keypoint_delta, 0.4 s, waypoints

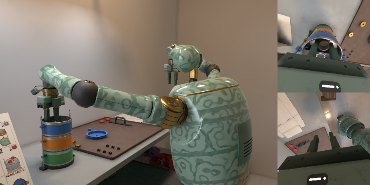R 227 154 1576, 1 100 0, 77 -1 -64, 36. L -378 281 1012, 0 100 0, 51 0 86, 34. Base. Camera 462, 0 14 99, 100 -1 0

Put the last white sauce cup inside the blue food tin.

R500500500 L499510501499500497504501505 B500500500
